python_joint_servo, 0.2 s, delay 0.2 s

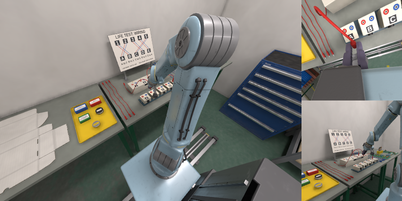R joints 68 12 42 131 8 13 -31, 451 -188 1030, 51 -8 -86, -20 -98 -2, 11. Torso joints 511. Base. Camera 3 138 1497, 54 -40 -74, -60 -80 0
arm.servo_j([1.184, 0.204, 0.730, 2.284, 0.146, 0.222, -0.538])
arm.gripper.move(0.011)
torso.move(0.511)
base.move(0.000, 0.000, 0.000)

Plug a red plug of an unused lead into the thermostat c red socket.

arm.servo_j([1.573, 0.447, 1.105, 2.283, 0.213, -0.034, -0.756])
arm.gripper.move(0.000)
